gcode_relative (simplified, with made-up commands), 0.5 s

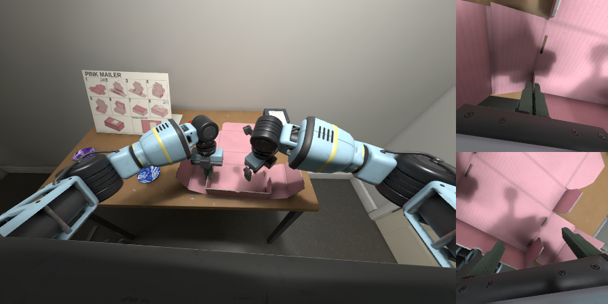R 496 -90 892, 20 -8 -98, 70 -69 20, 108. L 482 99 834, -25 -1 -97, -2 -100 1, 2. Base. Camera 157 5 1372, 64 4 -76, 6 -100 0

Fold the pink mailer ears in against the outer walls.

T1 G91 G1 X8.2 Y-41.8 Z11.1 A-9.4 B-5.0 C39.0 S108.4
T2 G91 G1 X0.0 Y0.0 Z0.0 A0.0 B0.0 C0.0 S3.1
